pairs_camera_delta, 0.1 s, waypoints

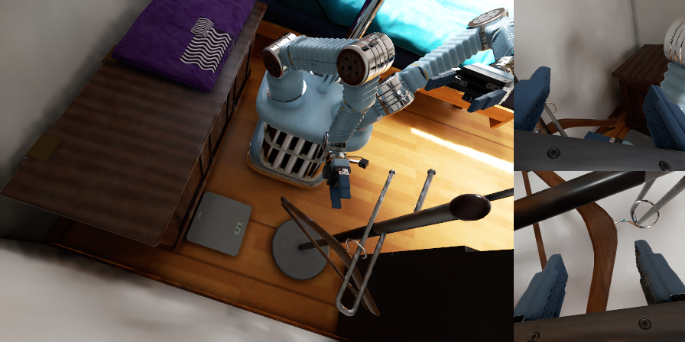R 257 89 729, -7 86 -51, 4 -51 -86, 69. L 432 -171 524, -91 34 -22, -40 -65 65, 94. Camera 733, 15 -37 -91

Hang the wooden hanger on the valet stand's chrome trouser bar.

done
